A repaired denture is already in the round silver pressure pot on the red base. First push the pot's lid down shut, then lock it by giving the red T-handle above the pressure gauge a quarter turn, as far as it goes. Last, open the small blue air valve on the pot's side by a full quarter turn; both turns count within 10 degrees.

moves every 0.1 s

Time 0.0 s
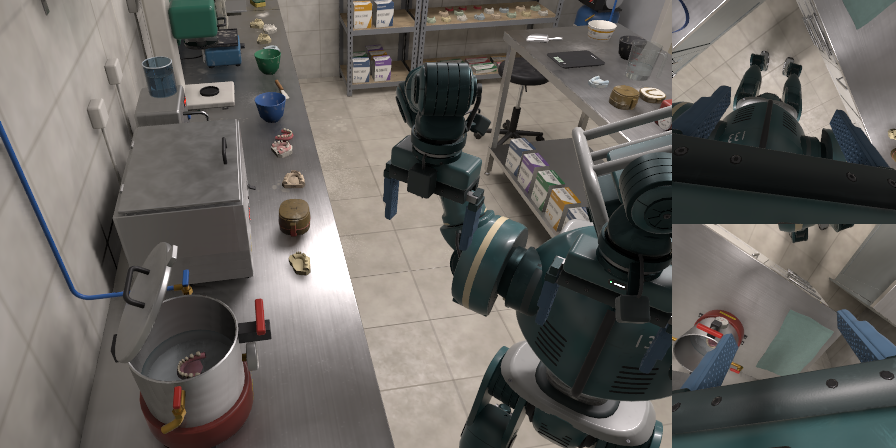C539 R533626402500600500582500443110e538608466 L576631353500600501418499557110e645602338

R500500500500500500460
R494500501500503501460e504499501
R486501502500509501460e505499502
R474502503499517502460e497502502
R462504505499524504460e489505501
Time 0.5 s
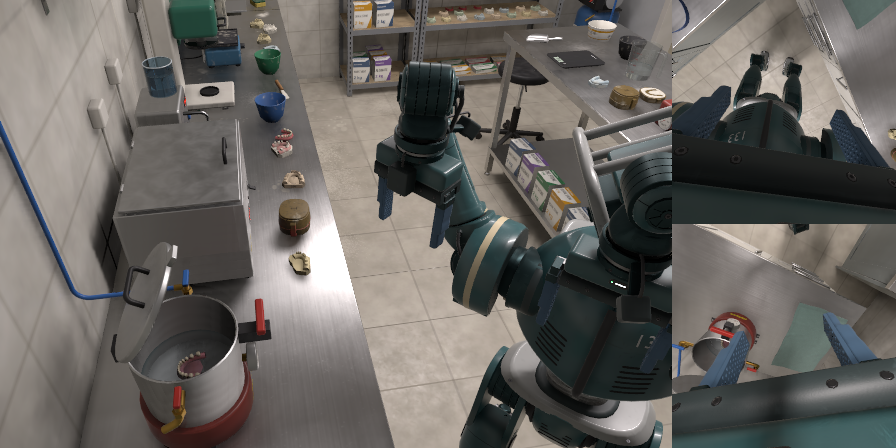C539 R525627402497600499570501429078e538608467 L576631353500600501418499557110e645601338

R449505506498531505460e485507500
R441505507497537505460
R437506507496540506460
R435506508495541507460e488503494
R434506508494542506460e483505492
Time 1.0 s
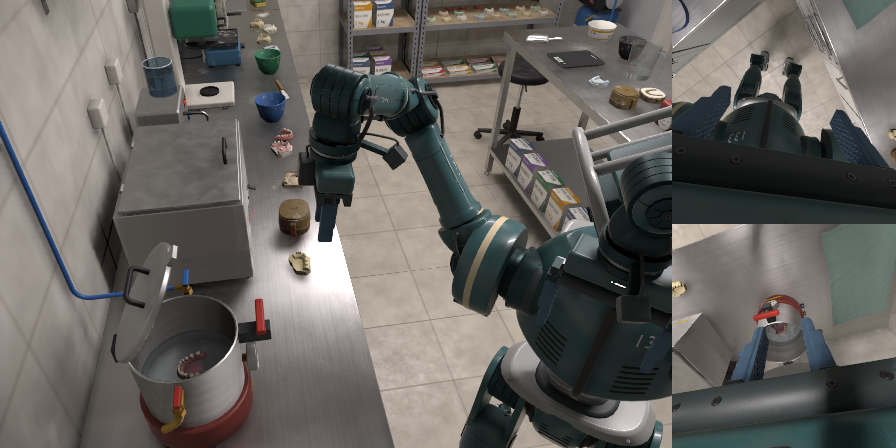C539 R492630406487599498506499400033e531610465 L576631353499600500418499557110e645601338

R434506508493541506463
R434506507492541506500
R435505507491541506500
R435505507490541506500e479507480
R434505507490540506500e476510477
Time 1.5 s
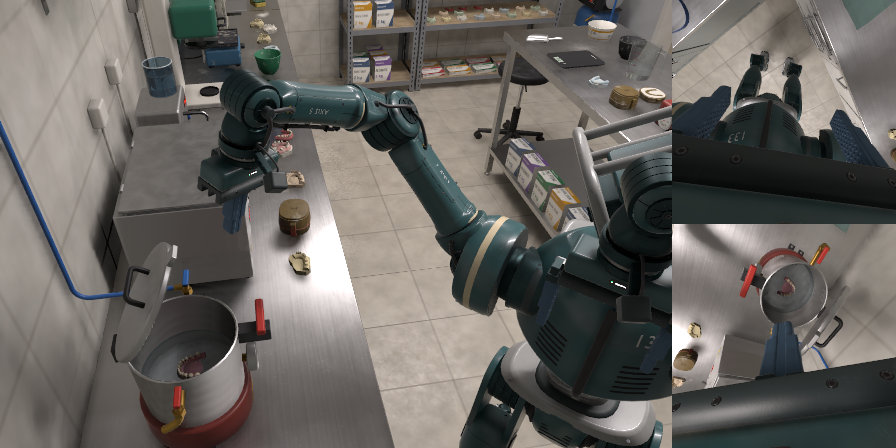C539 R456633410477597496435481426000e522612456 L576631353499600500418499557110e645601338

R438506507489538506500e477508473
R443505506489535506500
R450507504490530505500
R456511502491524504500
R465518501494517503500
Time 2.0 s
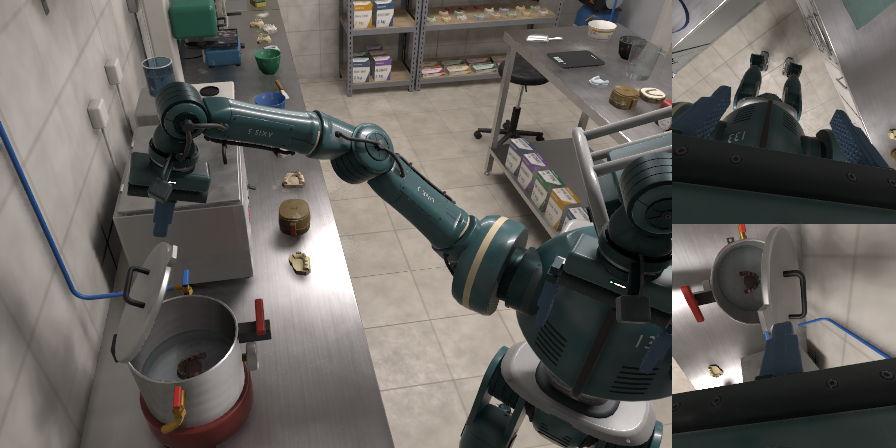C539 R429638413468595495408468478000e510619440 L576631353500600500418499557110e645602338

R476525500496509502500
R488527500498504501500
R498526500
R507521501500500499500
R515517502500500498500
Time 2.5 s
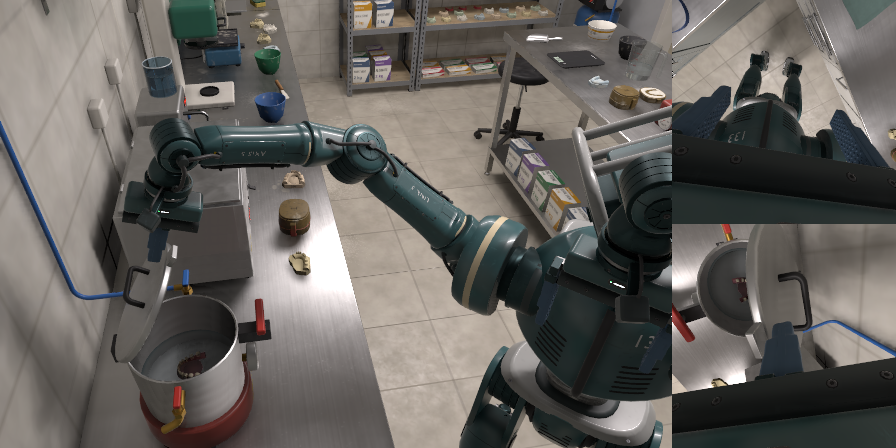C539 R426652413468595495407468484000e508622445 L576631353500600501418499557110e645602338

R519514503500500497500
R522515504501500496500
R524519504501500494500
R526523505501500492500
R526528505501500491500
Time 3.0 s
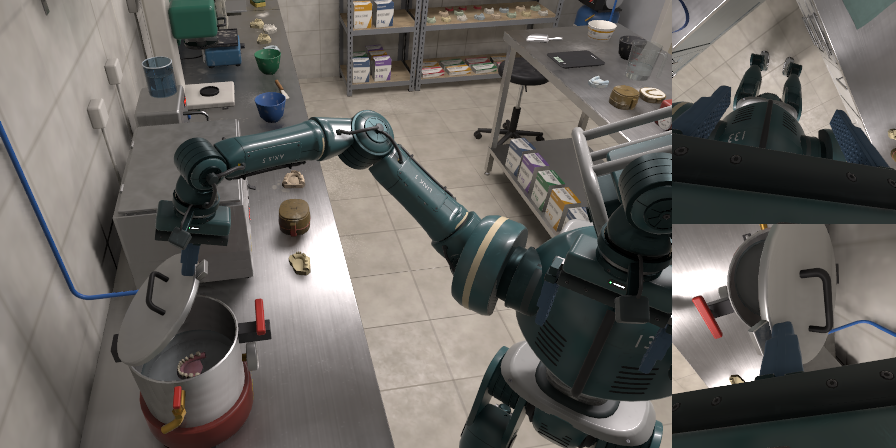C539 R438662415477597497404477483000e512622457 L576631353500600501418499557110e645602338

R525532505501500491500
R523534505501500491500
R520536504501500491500
R516537503501500491500
R513538503501500491500
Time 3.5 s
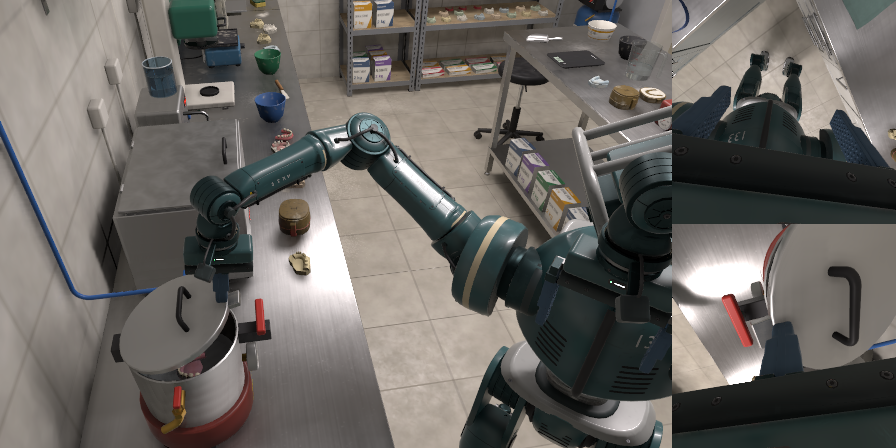C539 R449682417493600499402493483000e511628465 L576631353500600501418499557110e645602338

R509534502501500493500
R506529501501500495500
R504521501501500497500
R502515501
R501510500
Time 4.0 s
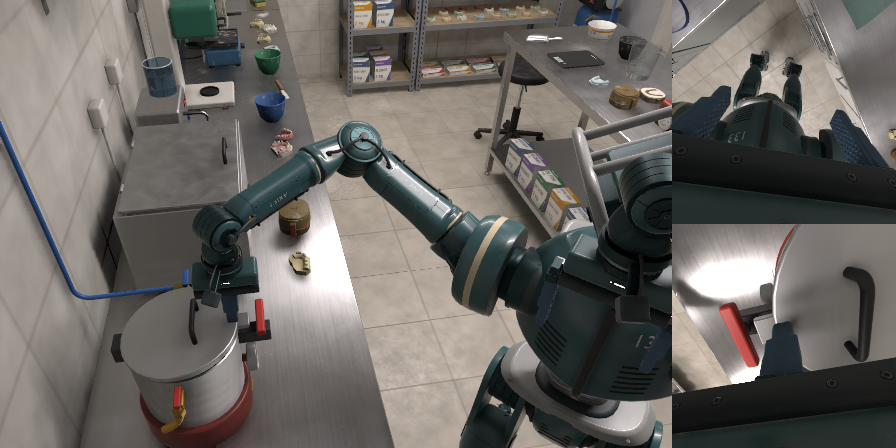C539 R452694417500600500401500483000e508632466 L576631353500600501418499557110e645602338

R500507500
R500505500
R500505500
R500504500
R500504500
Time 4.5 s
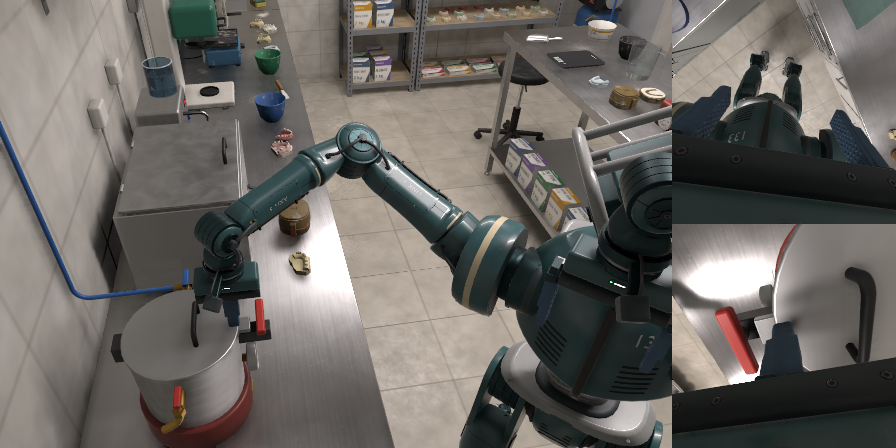C539 R452697417499600500401499483000e507633467 L576631353500600500418499557110e645602338

R500503500
R500503500500500499500
hold
hold
R500502500500500500510
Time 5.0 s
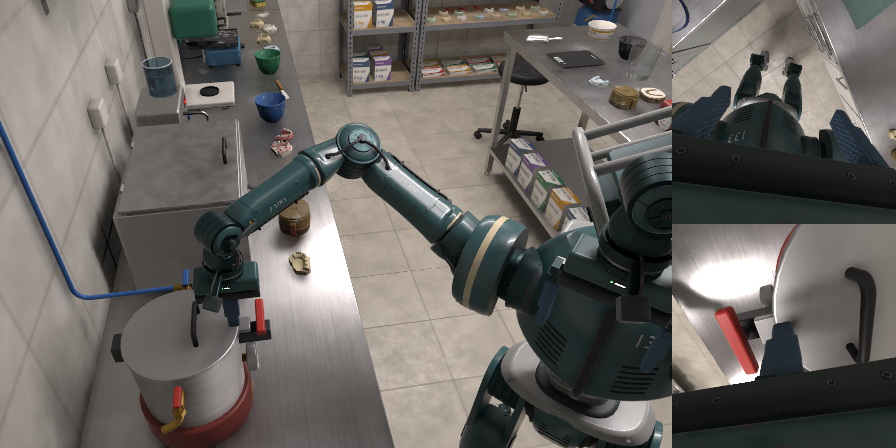C539 R452697417500600500401500483000e507634467 L576631353500600500418499557110e645602338

R500494500
R502486500500500500532
R508482501
R516484502500500500517
R522491503
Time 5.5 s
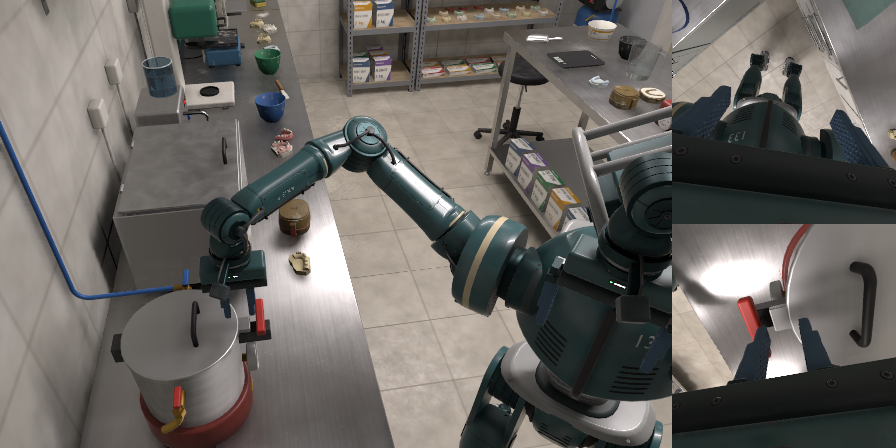C539 R456690418499600500401499483033e510631469 L576631353500600501418499557110e645602338

R524498503500499499500
R519506502
R513512501
R506513501
R502511501500500500477
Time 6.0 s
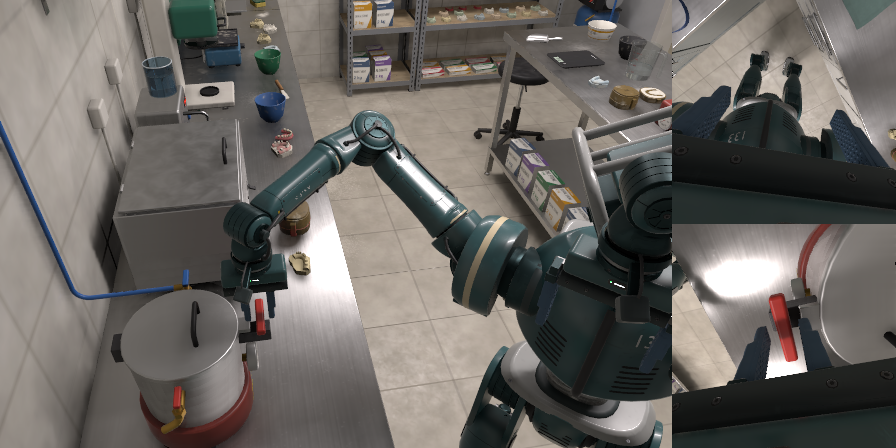C539 R464694419500600500402500482033e514631474 L576631353500600501418499557110e645602338

R500507500
R500504500
hold
R501501500
hold
R501501500500500499493
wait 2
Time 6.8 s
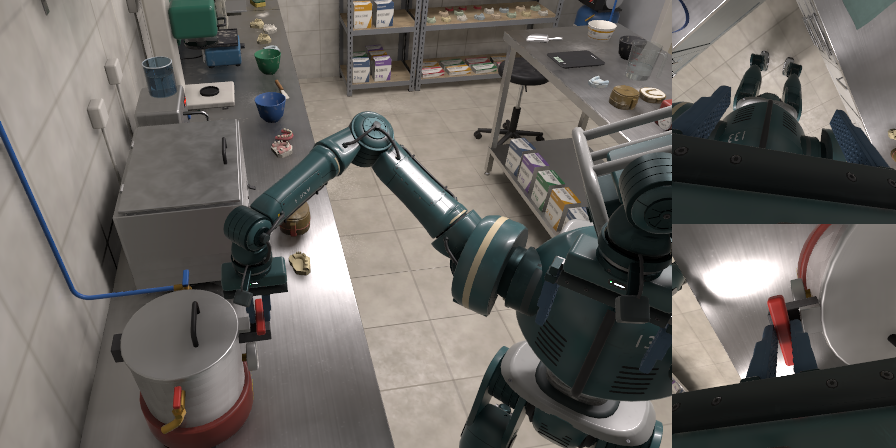C539 R464695419500600500402500482016e514632474 L576631353500600500418499557110e645602338

R500501500500508500500
R500500500500519500500
R500500501500531500500
R500500501500540500500
R500500501500545500500e507482488
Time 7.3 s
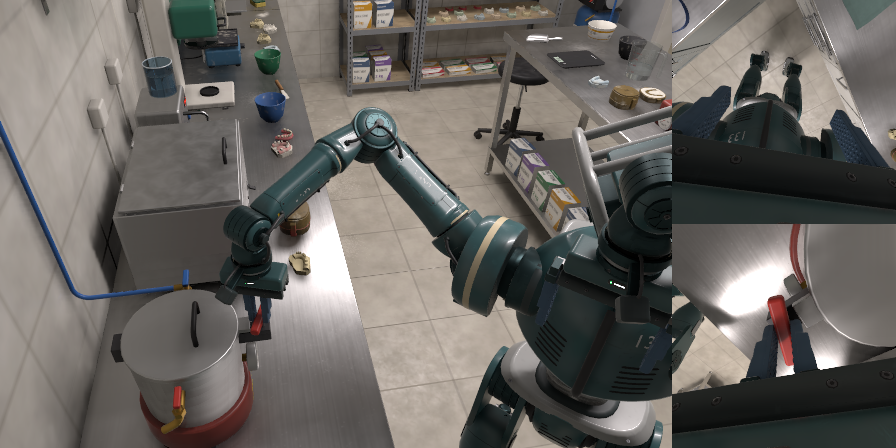C539 R464695419500600500403500525016e515628472 L576631353500600501418499557110e645602338

R500500501500547500500
R500499501500549500500
R500499501500548501500e506488490
R501499501500543501500e503493495
R501499501500536500500e501498499
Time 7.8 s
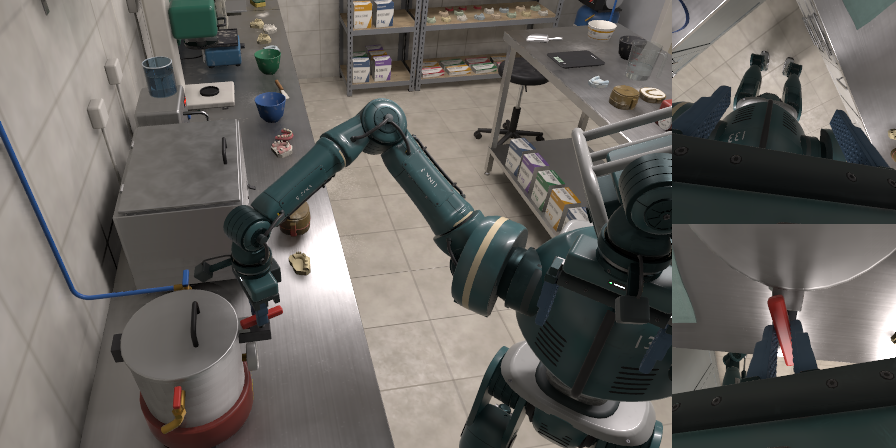C539 R464695419500600499457501590016e518621467 L576631353500600500418499557110e645602338

R501499501500526500500e499502502
R501499501501518500500
R501499501501509500500
hold
hold
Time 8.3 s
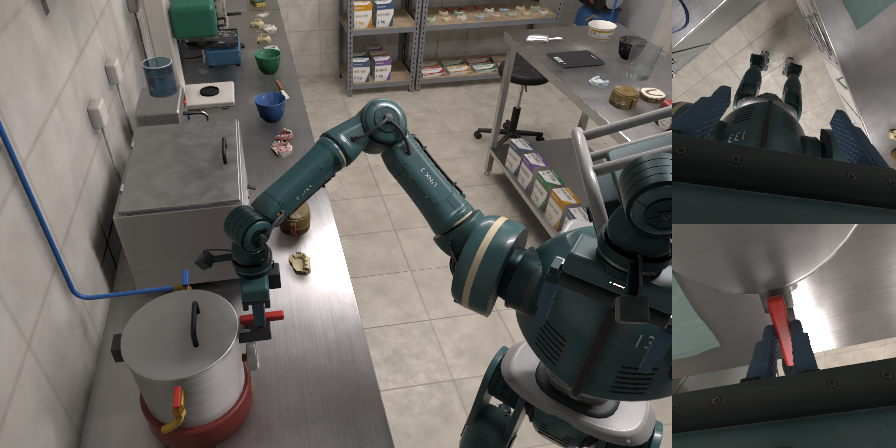C539 R464695419500600500483500599016e518621467 L576631353500600501418499557110e645602338

R501499501500502500510
hold
hold
hold
R499499500501500500506
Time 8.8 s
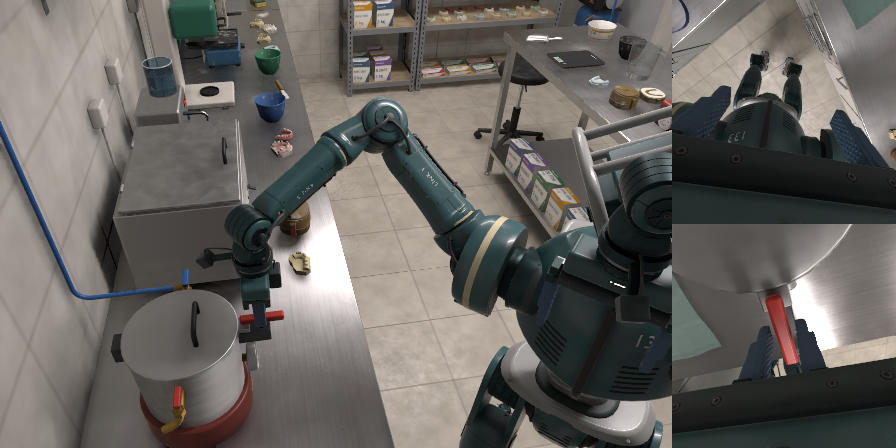C539 R464695419500600500485500599030e518620467 L576631353500600500418499557110e645601338

R499489500500501500500
R498479502500502500500
R492478506500508501500e501501503
R485485510500515501500e496507505
R476494516499524501500
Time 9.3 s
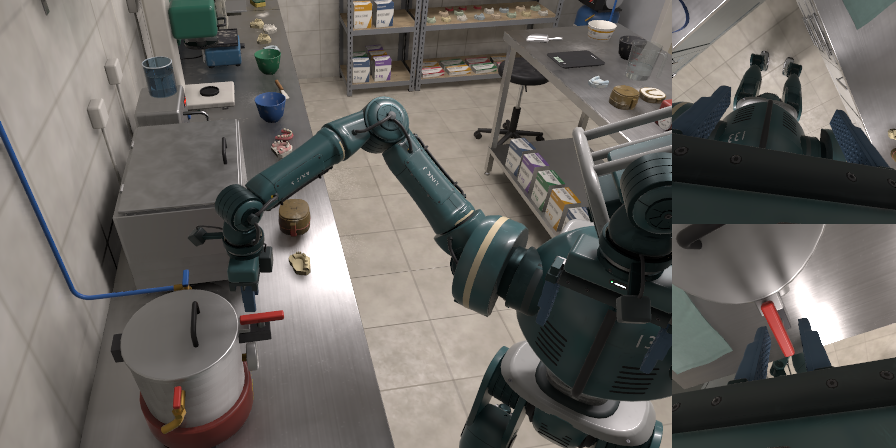C539 R459687422499600500502501600032e519621468 L576631353500600501418499557110e645602338

R469501522499532501500
R464502527499538502500
R460502530499542503500
R457503531499544503500
R458503531498544502500
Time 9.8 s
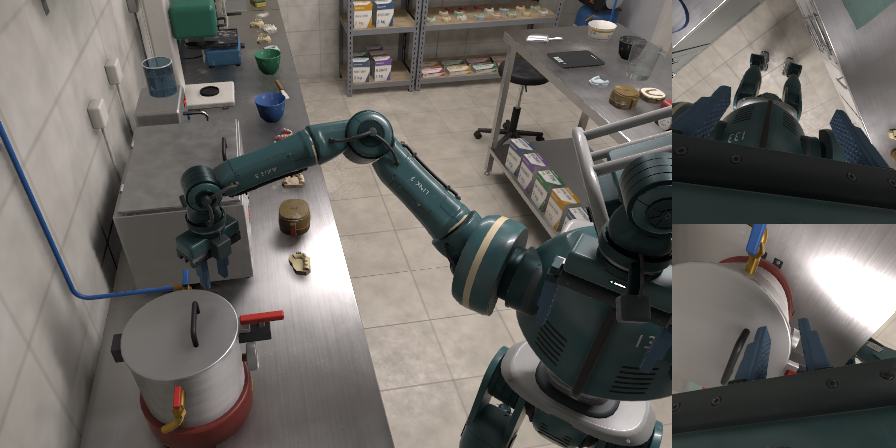C539 R438688437496600499571503571032e512624462 L576631353499600500418499557110e645602338

R460503529498541502500
R464504526498537502500
R471508520498530502500
R478513515499522502500
R486518508500513501500
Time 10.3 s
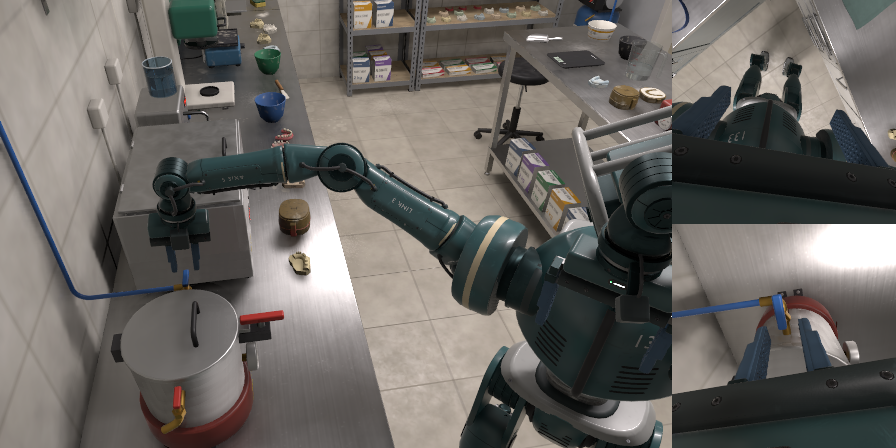C539 R422693449494600499598506521032e501635454 L576631353500600500418499557110e645602338

R493519503500506501500
R497513501
hold
hold
hold
R501508500
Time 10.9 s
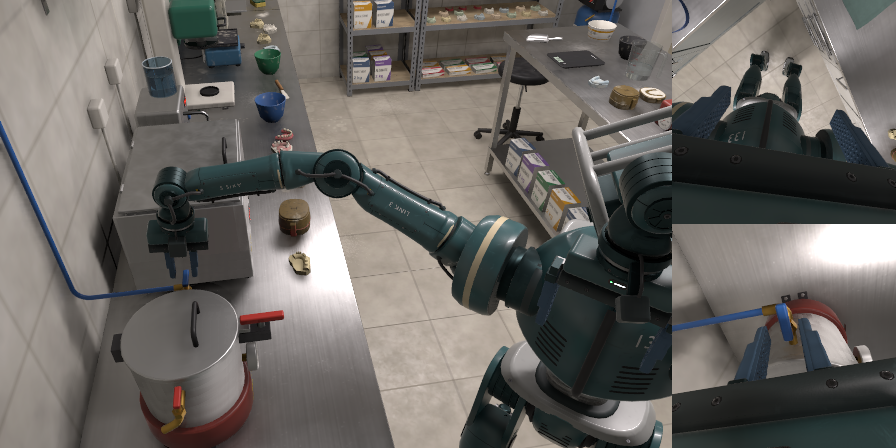C539 R421697449493600499598507518032e500637454 L576631353500600500418499557110e645602338

R501514501500500500475
R500510502
R500504501
hold
hold
